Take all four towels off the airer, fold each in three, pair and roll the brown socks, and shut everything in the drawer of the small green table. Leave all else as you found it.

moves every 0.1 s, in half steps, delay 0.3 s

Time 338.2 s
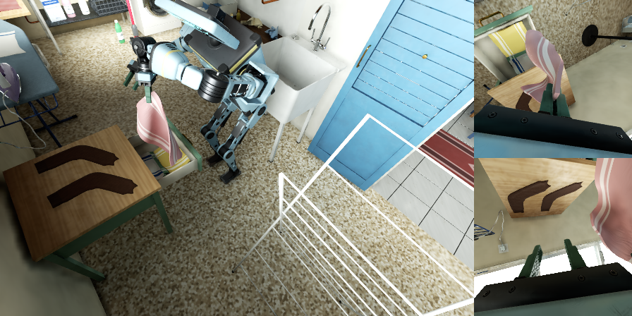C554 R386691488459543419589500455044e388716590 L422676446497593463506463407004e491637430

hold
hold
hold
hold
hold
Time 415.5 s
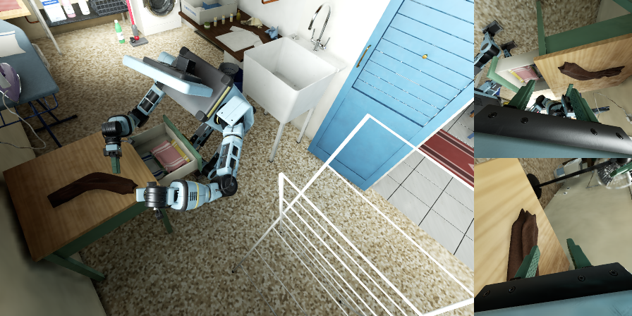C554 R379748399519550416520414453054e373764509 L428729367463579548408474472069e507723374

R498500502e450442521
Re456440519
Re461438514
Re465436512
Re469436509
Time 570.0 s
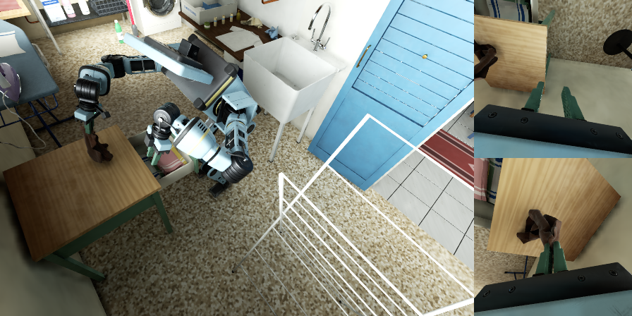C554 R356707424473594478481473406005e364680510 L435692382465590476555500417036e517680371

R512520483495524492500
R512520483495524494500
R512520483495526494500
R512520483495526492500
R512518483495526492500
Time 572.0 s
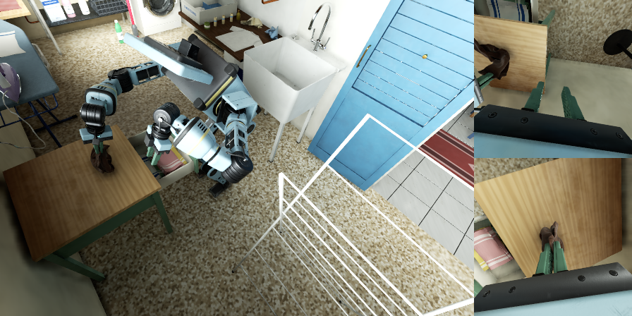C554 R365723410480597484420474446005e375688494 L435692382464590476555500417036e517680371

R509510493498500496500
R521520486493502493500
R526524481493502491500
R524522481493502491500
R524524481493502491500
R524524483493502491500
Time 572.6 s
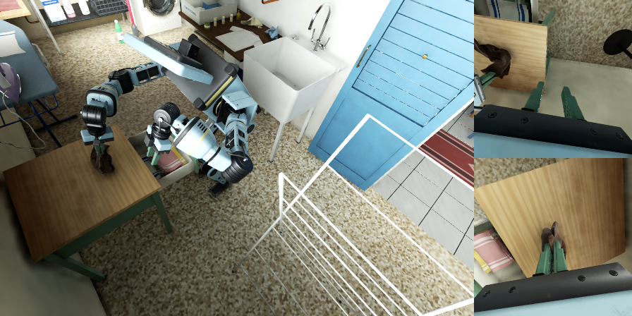C554 R367725408482597482419475448005e375690493 L435692382464590476555500417036e517680371

R524522483491504491500
R524524483491504489500
R524524483493502491500
R524524483493502491500
R524522481493502491500
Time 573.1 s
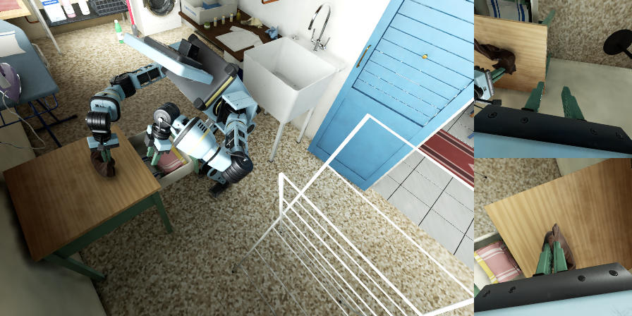C554 R374731404490596475416479451005e377695492 L435692382464590476555500417036e517680371

R524522483493502491500e504514498
R525524485493502491500e500514504
R523528490493502493500
R523532492493502493500
R523530492493500493500
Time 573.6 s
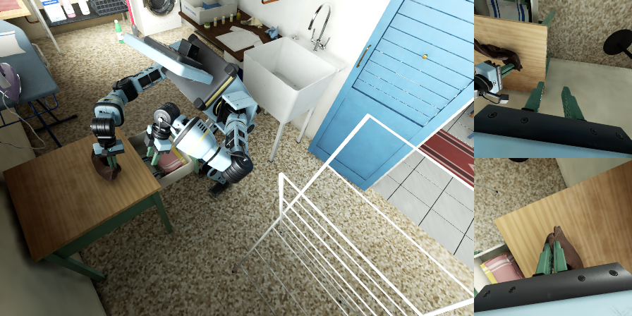C554 R380737399498595469413483453005e378700491 L435692382464590476555500417036e517680371

R525530491493500491500
R525530493493502493500
R523530494493502493500
R523528492493500493500
R523530492493500493500
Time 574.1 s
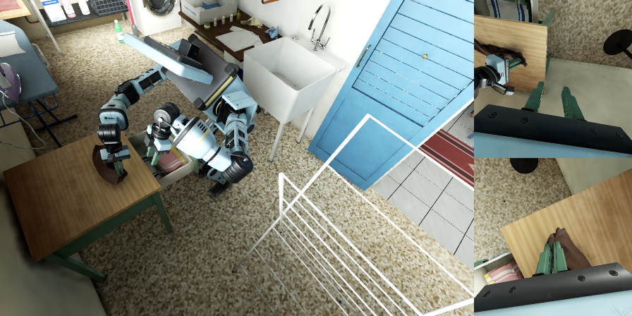C554 R387745396505593463412487455005e378707492 L435692382464590476555500417036e517680371

R525530491493502493500
R523528492495502492500
R523528492495500490500
R523530492493500491500
R523528494493502493500
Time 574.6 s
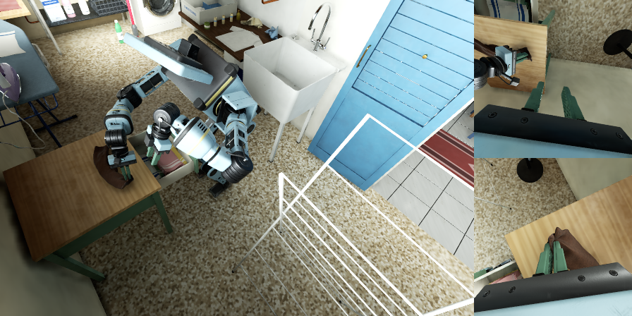C554 R393753394510590457410489457005e379714493 L435692382464590476555500417036e517680371

R514516495
hold
R500500500
hold
hold
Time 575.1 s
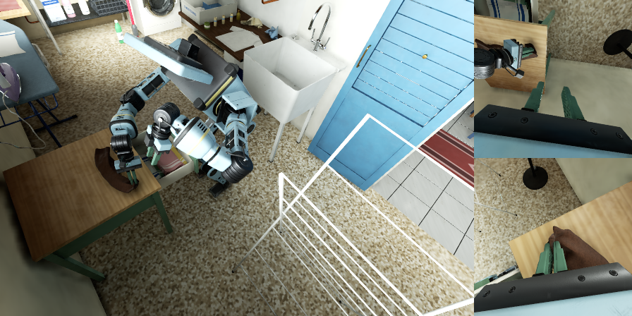C554 R399760392515587453410493458005e381720494 L435692382464590476555500417036e517680371

R496490502
R492480503
R490476505e488484503
R490478505e488484505
R488478505500498500500
R488478505
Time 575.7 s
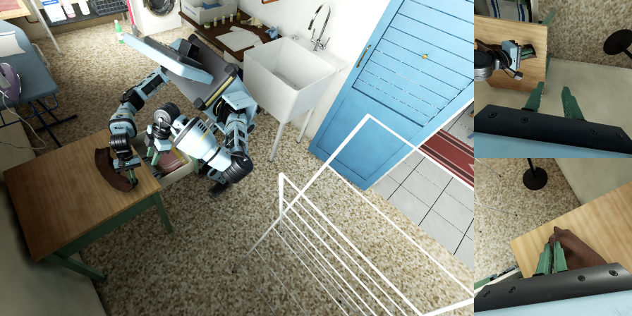C554 R398757393515587453410493458005e380720494 L435692382464590476555500417036e517680371

R485484506498502496500
R481492508495504494500
R479496508495502494500
R477494508495502494500
R479494508497504494500
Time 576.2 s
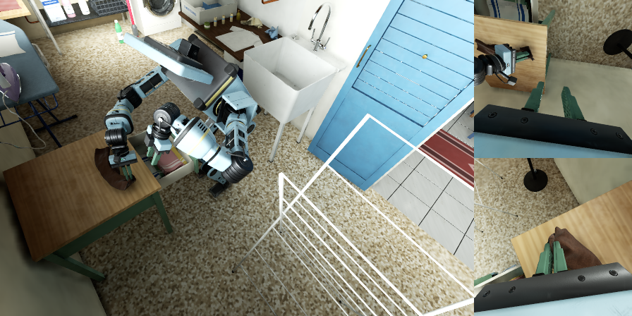C554 R394752394516586452410494458005e378717496 L435692382464590476555500417036e517680371

R479498508497504494500
R479504508495502492500
R479510508495502490500
R479514508497502490500
R479512506497500492500
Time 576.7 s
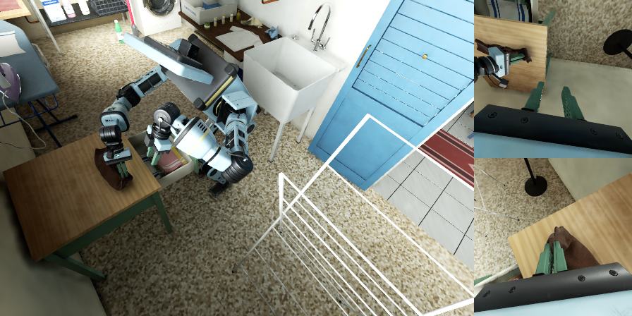C554 R388751396520583448408497460005e374718500 L435692382464590476555500417036e517680371

R479514508497500492500
R479514508497502490500
R483516506497502492500
R488520505497500494500
R492522503497500494500
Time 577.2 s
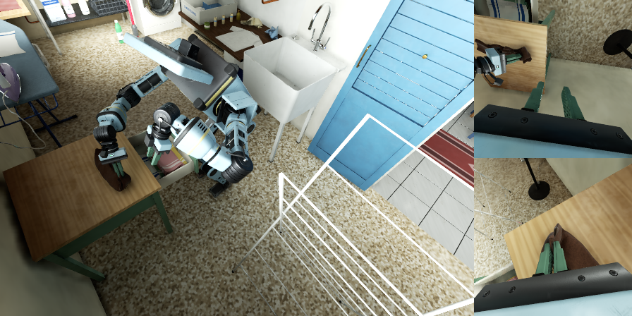C554 R383755399526580446408503460005e373722504 L435692382464590476555500417036e517680371

R490522503499500494500
R490522505499500494500
R490520505499500494500e499506506
R492512503500500496500e498500502
R498504500
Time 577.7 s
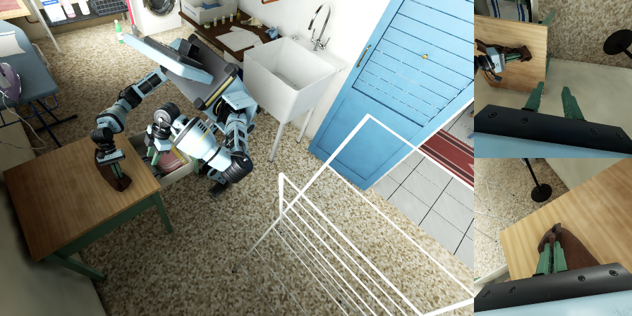C554 R379760400530577444408507460005e373726507 L435692382464590476555500417036e517680371

hold
hold
hold
hold
R498500500
R494500501500500498500
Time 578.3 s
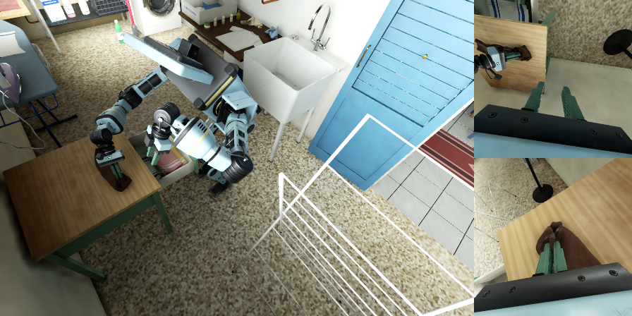C554 R378762400532576444409509460005e373727507 L435692382464590476555500417036e517680371

R490500501500500496500
R490500501
R490500501502502496500
R490500499502502496500
R490500499500500496500
R490500501499500494500
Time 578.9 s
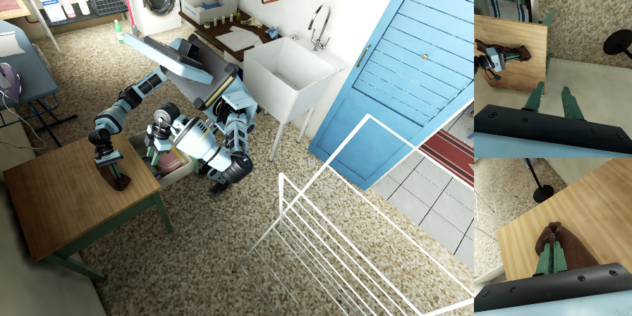C554 R377762400534575444409511460005e373727507 L435692382464590476555500417036e517680371

R488500501501502494500
R490502501
R496506500
R498510500
R498512500
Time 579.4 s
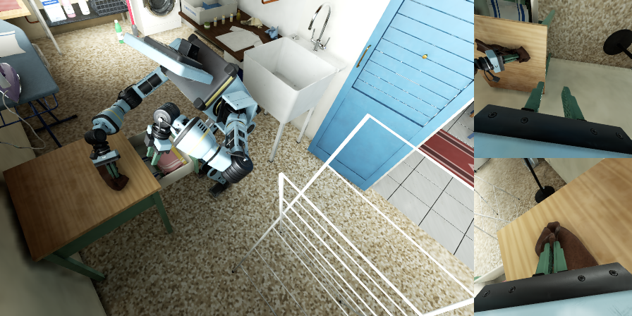C554 R373762401536574444409515461005e373726506 L435692382464590476555500417036e517680371

R498512500
R498512500
R498512500
R498512500
R500510502
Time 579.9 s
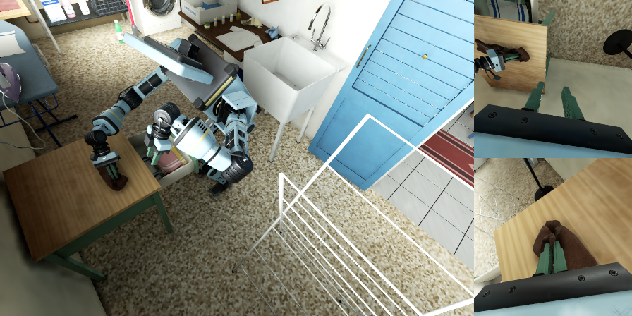C554 R373765401536574444409515461005e374727506 L435692382464590476555500417036e517680371

hold
R500500500
hold
hold
hold
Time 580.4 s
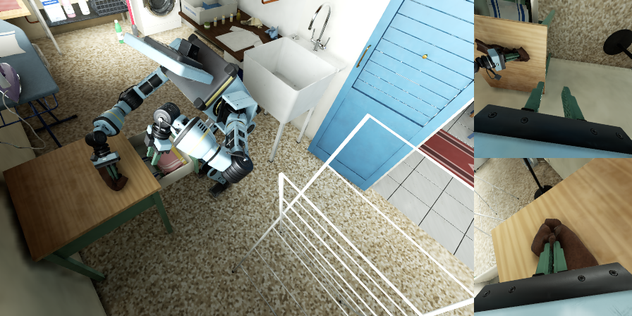C554 R373766401536574443409515461005e374728506 L435692382464590476555500417036e517680371

hold
hold
R500502500500500500510
R500502502500500500505
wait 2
R500498498500500500510
hold
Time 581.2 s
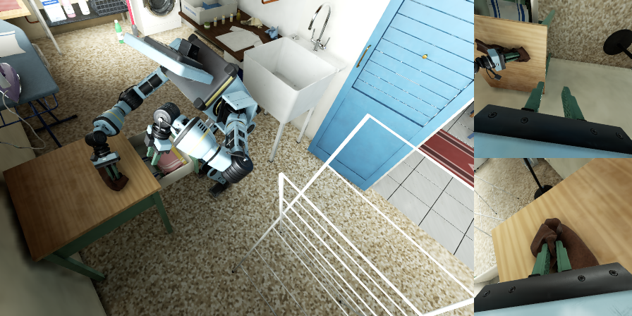C554 R373766401536574444409515461011e374728506 L435692382464590476555500417036e517680371

R500500500
hold
R500500500500500500510
hold
hold
